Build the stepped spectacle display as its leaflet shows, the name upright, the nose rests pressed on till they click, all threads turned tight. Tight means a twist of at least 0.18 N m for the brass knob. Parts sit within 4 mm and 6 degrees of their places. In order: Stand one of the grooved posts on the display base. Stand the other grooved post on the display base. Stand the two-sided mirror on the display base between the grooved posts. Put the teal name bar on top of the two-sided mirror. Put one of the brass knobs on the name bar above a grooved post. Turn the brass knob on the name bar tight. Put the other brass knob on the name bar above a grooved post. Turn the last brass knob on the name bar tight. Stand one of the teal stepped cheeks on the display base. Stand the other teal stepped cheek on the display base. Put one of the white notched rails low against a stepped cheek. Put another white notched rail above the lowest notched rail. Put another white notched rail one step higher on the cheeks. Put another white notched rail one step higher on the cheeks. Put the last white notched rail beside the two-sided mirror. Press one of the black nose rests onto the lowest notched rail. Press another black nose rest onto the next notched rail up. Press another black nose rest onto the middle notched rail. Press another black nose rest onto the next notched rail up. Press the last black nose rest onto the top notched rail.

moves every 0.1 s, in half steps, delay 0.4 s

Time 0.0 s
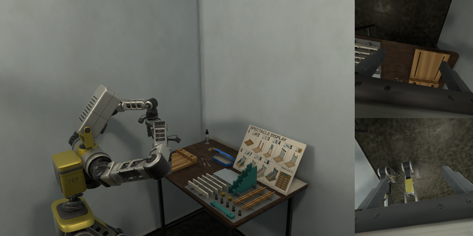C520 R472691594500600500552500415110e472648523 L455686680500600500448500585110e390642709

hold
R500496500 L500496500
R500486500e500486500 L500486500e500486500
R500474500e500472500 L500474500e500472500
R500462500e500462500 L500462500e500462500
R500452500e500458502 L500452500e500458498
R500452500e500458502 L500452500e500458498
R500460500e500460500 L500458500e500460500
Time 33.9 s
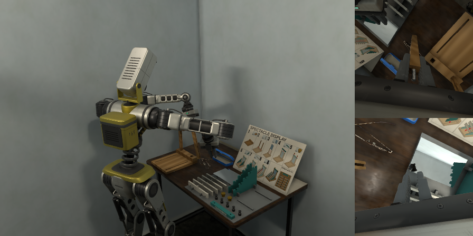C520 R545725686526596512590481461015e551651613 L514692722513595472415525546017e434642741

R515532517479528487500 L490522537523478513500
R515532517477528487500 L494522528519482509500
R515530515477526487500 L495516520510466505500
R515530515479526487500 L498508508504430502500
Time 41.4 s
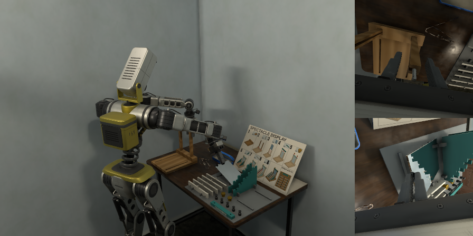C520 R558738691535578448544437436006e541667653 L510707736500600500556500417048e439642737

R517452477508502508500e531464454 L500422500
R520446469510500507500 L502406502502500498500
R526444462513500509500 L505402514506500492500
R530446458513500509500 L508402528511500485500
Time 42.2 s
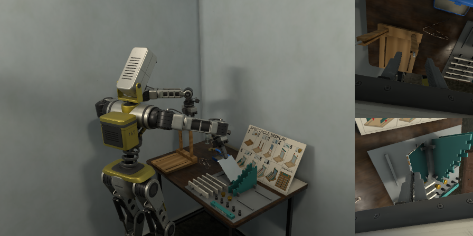C520 R564723683529585456548447430004e550656636 L511683738505600503556500417048e436628740

R535468452527500518500 L510402539517500477500
R533470454527500518500 L508402538517500475500
R531466454529500520500 L508400536517500475500
R530458458527500520500 L506400532517500475500
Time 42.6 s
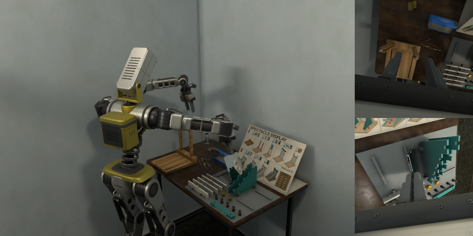C520 R572714672521592467552461424003e552649617 L514661747522596515556500417048e429617742

R515448479521492515500 L502398526517500475500
R496440508515484511500 L499396522517500475500
R472440542508476506500 L495396520517500477500
R456448567504470502500 L493396514517500477500
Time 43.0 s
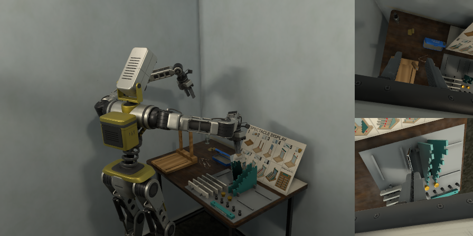C520 R579706661507599489556487418003e548642599 L516639755540588526556500417048e423609743

R450450577502466502500 L488396509517500475500
R449450579502466502500e518498561 L486394507517500475500
R446450577502468502500 L484396501517500475500
R448450577504466502500 L482394497517500475500
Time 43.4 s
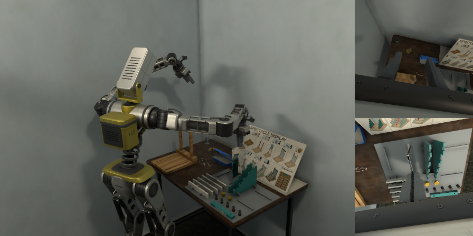C520 R575692668500600499570499428003e549641601 L515613760556573538556500417048e417601742

R446452577504466502500 L480394497517500477500
R446450575504468500500 L480396497517500477500
R444450575502468500500 L480396497517500475500
R444450573502466500500e497480578 L480394495517500475500
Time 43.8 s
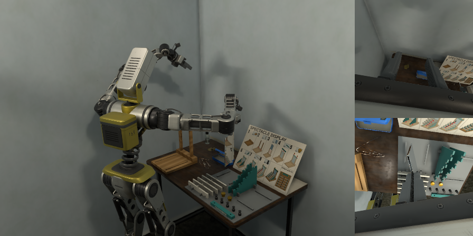C520 R565683683499600501584501446003e552641615 L512592760568558545556500417048e411594741

R444450573504466500500e492464571 L480394495517500475500e490484493
R442450574504466502500e488454567 L480398495517500477500e487476481
R440450572504468500500e482456567 L484416497513500481500
R438450570504468500500e476452566 L486434497509500485500
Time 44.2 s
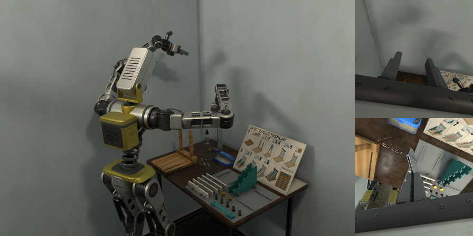C520 R553672700498600502595503470003e553638633 L507568760577538551556500417048e406588738

R438452570504466500500e470452566 L494466498506500492500
R436450568504466500500e464460568 L498490500
R432450564504468500500e460458563
R429452560504468500500e455454555
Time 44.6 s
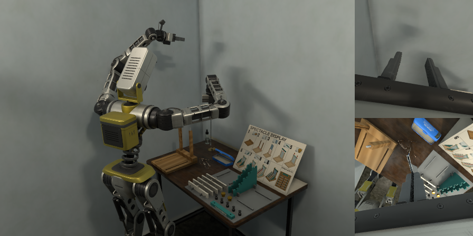C520 R540660716497600505600503495003e549628648 L503548759581520555556500417048e404584734

R427452556506468500500
R423452555506468498500
R423458555504468498500
R427468550504470500500
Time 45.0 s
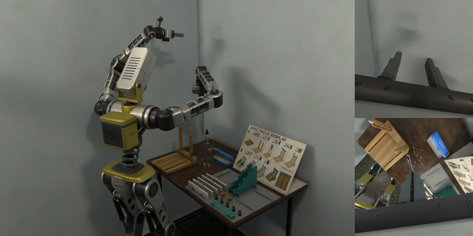C520 R525649731495600506598503521003e540618663 L502545759582517555556500417048e404583734

R448502535504474500500
R471532520504480498500
R490530509502488500500
R498512502
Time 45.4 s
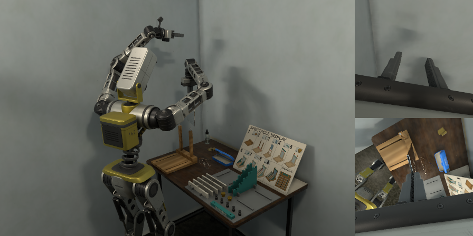C520 R508640744494600508589501545003e527612676 L502545759582517555556500417048e404584734

hold
hold
hold
R502502498
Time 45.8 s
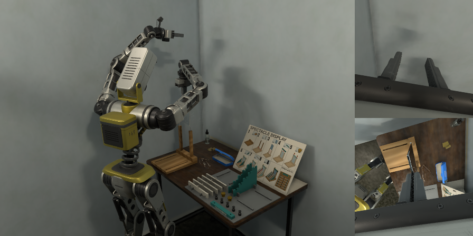C520 R503644748494599509583500556003e526615678 L503545759582517555556500417048e404584734

R500506496e506498494
R500510496e506498494
R502510496
R502508496
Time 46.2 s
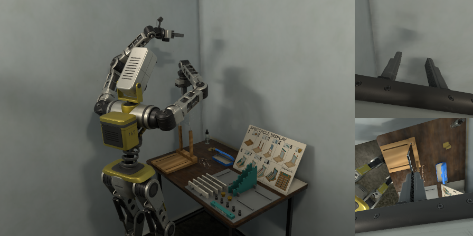C520 R503644748494599509583500556003e526615678 L502545759582517555556500417048e404584734

R502508496
R502508498
R502510498
R502510498
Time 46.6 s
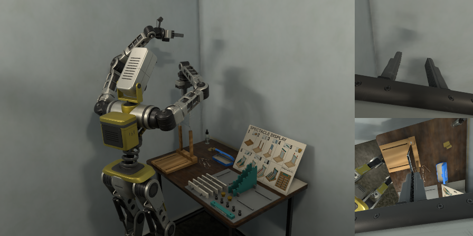C520 R503647747494599509583500556003e527615677 L502545759582517555556500417048e404584734

R500510498
R500508500
R500508500
R500510500
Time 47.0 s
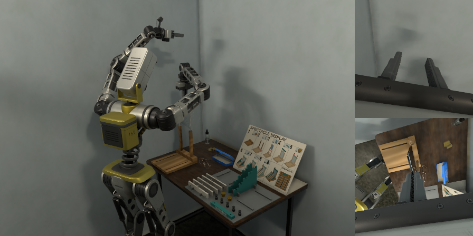C520 R503649746494599509583500556003e529617676 L502545759582517555556500417048e404584734

R500510500
R500510498
R500510498
R502510500
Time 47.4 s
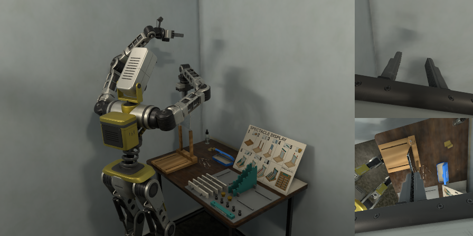C520 R503651746494599509583500556003e529618676 L502545759582517555556500417048e404584734

R502510500
R500508500
R498508500
R498510500 L500500500
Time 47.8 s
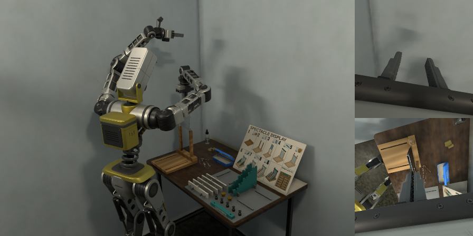C520 R503653746494599509583500556003e530619676 L502545759582517555556500417048e404584734

R500510500
hold
hold
hold
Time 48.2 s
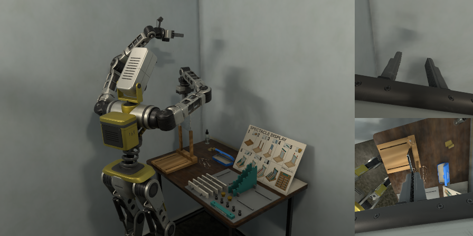C520 R503656746494599509583500556003e530620676 L502545759582517555556500417048e404584734

R494514506496498496500
R489530515490498493500
R487536519488500493500
R489536517492500492500
R493546510494500494500
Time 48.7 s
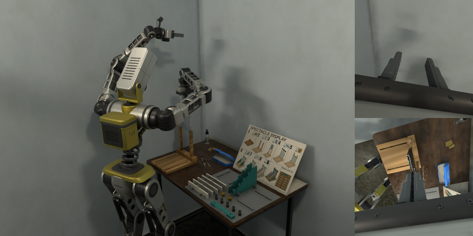C520 R503656746494599509583500556003e530621677 L502545759582517555556500417048e404584734

R494558506
R498564504e506526500
R500566500e508526500
R500564498e508530498
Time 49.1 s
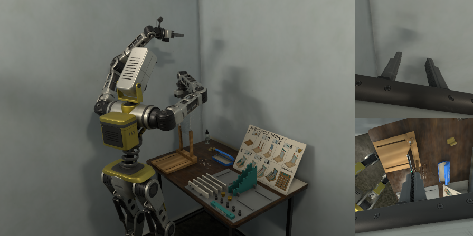C520 R500665750500600501583500556003e524624683 L502545759582517555556500417048e404584734

R500564500e506532498
R500566500e502530502
R500564500
R500554500
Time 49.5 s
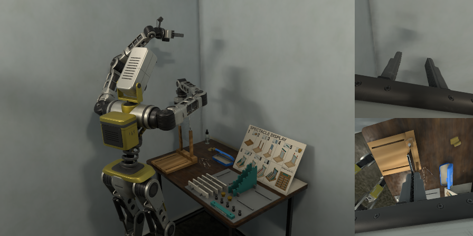C520 R500681750500600500583500556003e525631683 L502545759582517555556500417048e404584734

R500542500
R500530500
R500520500
R500510500
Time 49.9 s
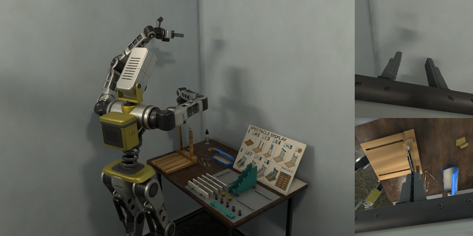C520 R500694750500600500583500556003e526638683 L502545759582517555556500417048e404584734

hold
hold
R500502500500500500519
hold
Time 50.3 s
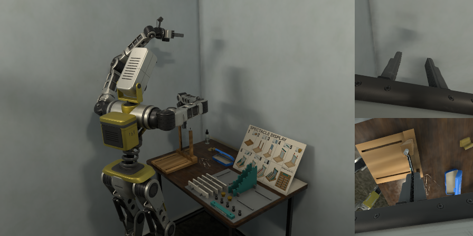C520 R500700751500600500583500556003e525640683 L502545759582517555556500417048e404584734

hold
R500500500
hold
hold
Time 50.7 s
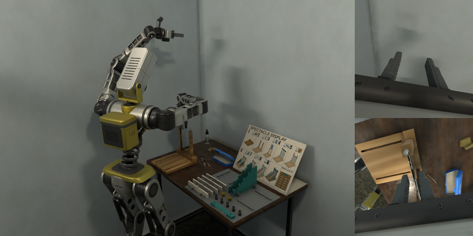C520 R500700751500600500583500556022e525640683 L503545759582517555556500417048e404584734

hold
hold
R500476500
R500450498
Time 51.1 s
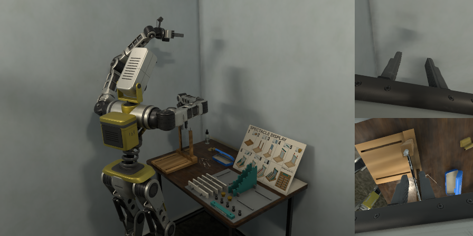C520 R500700751500600500583500556022e525640683 L502545759582517555556500417048e404584734

R503428488
R508420473
R517450443e544470459
R525490412
R528518400
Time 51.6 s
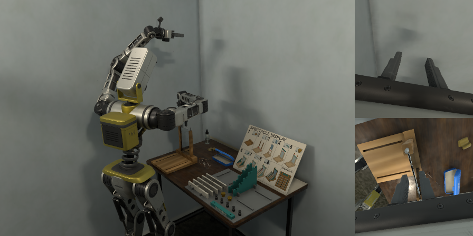C520 R500690749500600500583500556022e527636682 L502545759582517555556500417048e404584734

R528532402
R528538404
R526540402
R526542402
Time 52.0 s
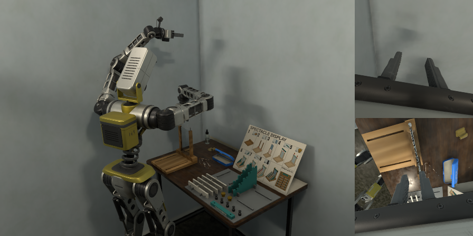C520 R504685735500600501583499556022e539633669 L502545759582517555556500417048e404584734

R526540404498500500518e533510410
R526540404
R526540406
R528540406
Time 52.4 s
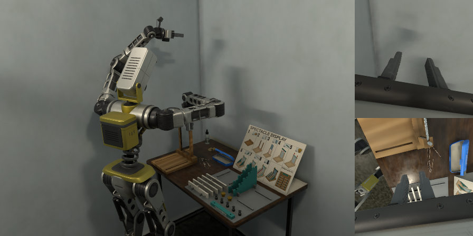C520 R510693714500600501583499556022e549638650 L502545759582517555556500417048e404584734

R528540404
R526540404
R526540404
R528538406
